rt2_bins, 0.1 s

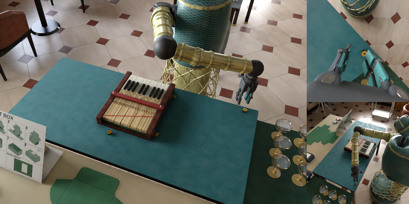R 426 357 896, 0 -2 -100, -41 91 -2, 42. Base. Camera 1642 158 2050, -66 -18 -73, -28 96 2

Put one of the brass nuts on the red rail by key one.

0 127 132 118 126 129 132 160 128 128 128
